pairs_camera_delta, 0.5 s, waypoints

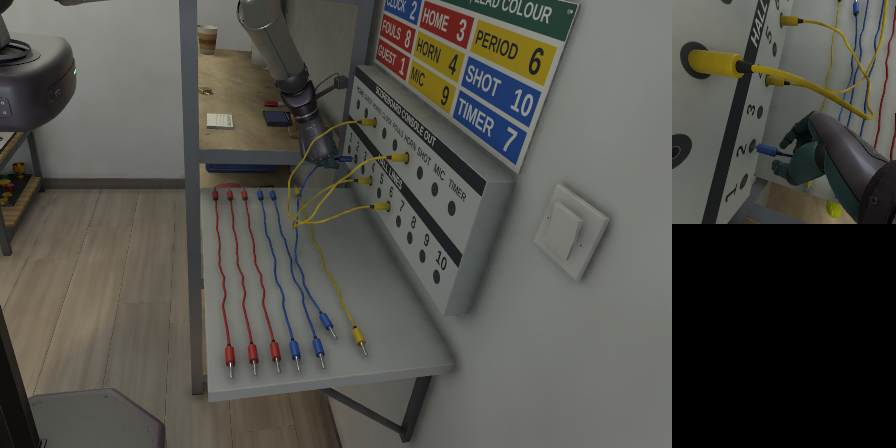R -2 -163 1176, 35 26 90, 9 95 -31, 10, tips 15 29 124, 15 64 125, 6 43 69, -10 41 62, -21 40 56. Base. Camera 607, 13 -85 -51

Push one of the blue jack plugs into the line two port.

position x=+0 y=+0 z=+0 grip=-10 thumb thumb_x=+0 thumb_y=+8 thumb_z=+0 index index_x=+1 index_y=-7 index_z=+0 middle middle_x=+0 middle_y=+0 middle_z=+5 ring ring_x=+0 ring_y=-1 ring_z=+4 little little_x=+1 little_y=-1 little_z=+4 | base forward=+0 left=+0 turn_left=+0.0
